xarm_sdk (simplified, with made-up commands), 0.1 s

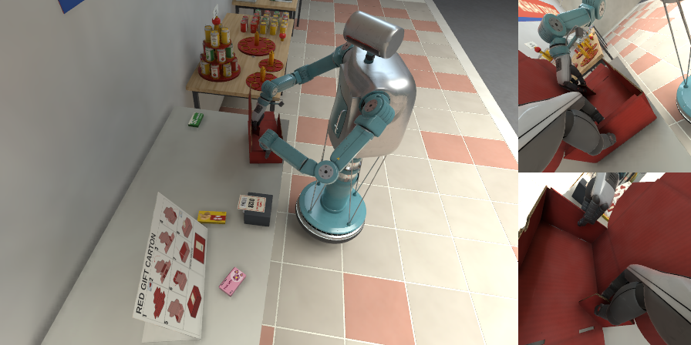R 530 -86 833, 6 -9 -99, 62 78 -3, 0, tips 14 39 124, 18 51 125, 6 45 63. L 478 125 839, 1 1 -100, -13 99 1, 0, tips 16 -37 123, 16 -56 123, 6 -45 62. Base. Camera 555 1197 1912, -3 -66 -75, -100 0 4
right.set_servo_cartesian([529.6, -86.2, 833.3, -178.4, 5.9, 141.9])
right.set_gripper_position(0)
right.move_thumb(14.4, 39.3, 123.7)
right.move_index(18.0, 51.5, 124.7)
right.move_middle(6.5, 44.7, 62.8)
left.set_servo_cartesian([478.3, 125.2, 838.7, 179.3, 0.6, -172.7])
left.set_gripper_position(0)
left.move_thumb(15.6, -37.0, 123.2)
left.move_index(16.3, -56.3, 123.0)
left.move_middle(6.4, -44.9, 61.8)
base.move(0.0, 0.0, 0.0)

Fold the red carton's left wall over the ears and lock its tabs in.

right.set_servo_cartesian([530.0, -86.3, 828.2, -178.1, 5.6, 142.1])
right.move_thumb(14.4, 54.0, 118.6)
right.move_index(18.8, 39.0, 119.2)
right.move_middle(6.4, 44.7, 62.7)
left.set_servo_cartesian([477.2, 125.5, 825.2, 179.8, 0.1, -172.7])
left.move_thumb(16.7, -47.6, 119.7)
left.move_index(17.4, -50.3, 120.5)
left.move_middle(6.3, -44.6, 63.2)
base.move(0.0, 0.1, 0.0)
